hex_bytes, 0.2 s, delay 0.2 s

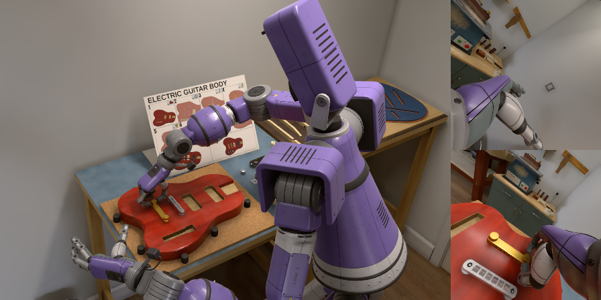R -177 1116 1250, 1 100 1, -83 1 -56, 11, tips 17 28 107, 18 65 108, 7 44 74, -10 40 65. L -248 872 859, -32 0 95, 94 -12 32, 96, tips 15 12 123, 21 -106 124, 4 -106 125, -13 -107 122. Base. Camera 1181, 3 58 81, 100 -5 0

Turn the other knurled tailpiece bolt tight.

8018058067EB80F524E34800800800800800800800800800800800800800800800800800800000800800800800800800800800800800800800800800800
